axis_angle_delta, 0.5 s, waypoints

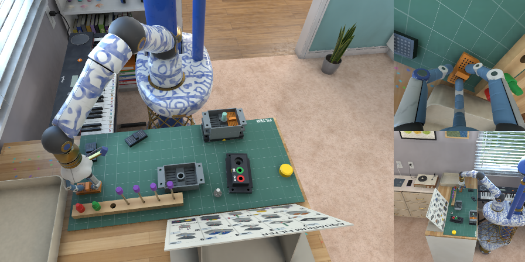R 525 -287 38, 0 -1 -100, 100 -1 0, 29, tips 0 -23 146, 19 11 146, -20 11 146. Base. Camera 959 6 873, -59 9 -81, 12 99 2

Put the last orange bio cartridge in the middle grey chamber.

position: 0.0 0.0 -0.1; rotation: 0.25 0.96 -0.10 0.1; gripper: 1.5; thumb: 0.0 0.8 0.0; index: -0.6 -0.3 0.0; middle: 0.7 -0.4 0.0
base: 0.0 0.0 0.0
